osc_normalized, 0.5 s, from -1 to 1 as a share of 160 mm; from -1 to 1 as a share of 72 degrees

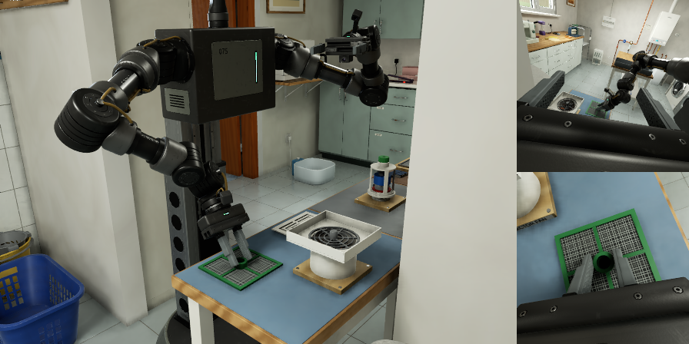R 461 -341 876, 62 -7 -78, -11 -99 0, 31. L 429 75 1324, 22 -97 -7, -98 -21 -2, 110. Base. Camera 1105 -961 1389, -65 69 -32, 74 68 -2

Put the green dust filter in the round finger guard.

[-0.003, 0.007, 0.379, 0.000, 0.000, 0.000, 0.51, 0.000, 0.000, 0.000, 0.000, 0.000, 0.000, -1.00, 0.000, 0.000, 0.000]
